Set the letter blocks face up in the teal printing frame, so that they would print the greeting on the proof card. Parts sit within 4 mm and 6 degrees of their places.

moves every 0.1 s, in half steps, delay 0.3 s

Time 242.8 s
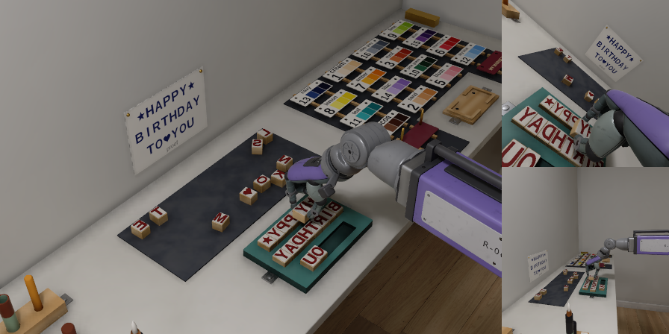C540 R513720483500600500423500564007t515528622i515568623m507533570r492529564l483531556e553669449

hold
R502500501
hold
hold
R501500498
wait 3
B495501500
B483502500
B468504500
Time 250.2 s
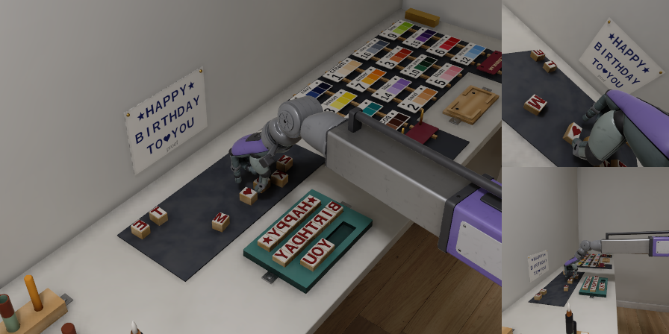C540 R486724507500600500418500558018t515522622i515573623m506537587r492531578l482532570e527672475

R502530497
R502524497
R503516500
hold
hold
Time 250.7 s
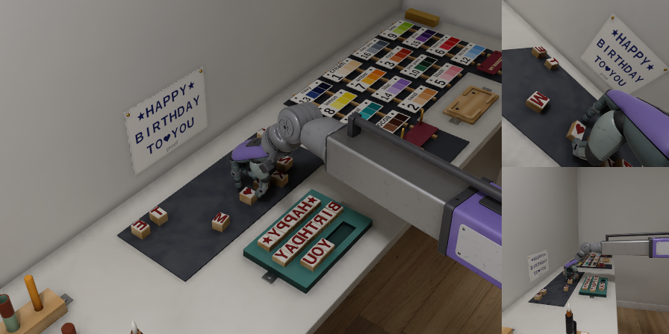C540 R486728507500600500418500558018t515522622i515573623m506537587r492531578l482532570e527676475

hold
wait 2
Rt500503500i500492499
Rt500505500i500490499
Ri500492499
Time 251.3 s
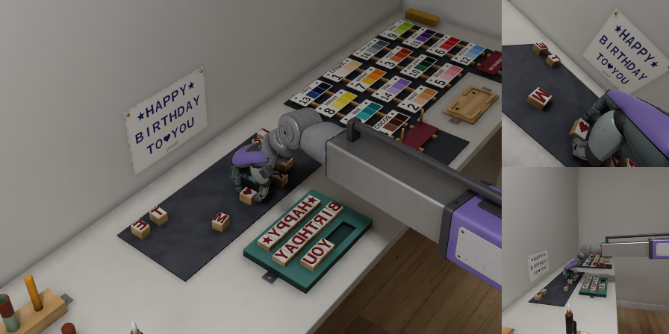C540 R486730507500600500418500558018t515522622i515573623m506537587r492531578l482532570e527677475

Rt500501500i500501500
Rt500505499i500497500m500499498r500500498l500500499
Rt501510497i501492499m500498496r500499496l501499497
Rt501512497i502488498m500498496l502499496
Rm500498496r500499496l502499496
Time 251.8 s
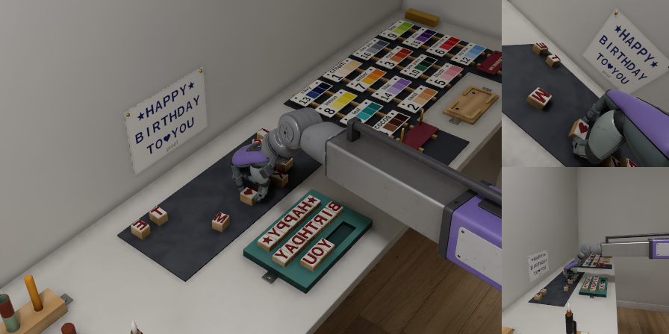C540 R486730507500600500418500558013t515524622i515568623m506537587r492531578l482532570e527677475

R501492498t501513497i502486497m500498496r500499496l502500496
R501486498m500498496r500499496l501499496
R501472498m500499496r500499496l501499496
R504456498i502488497m500499496r500499496l500499496
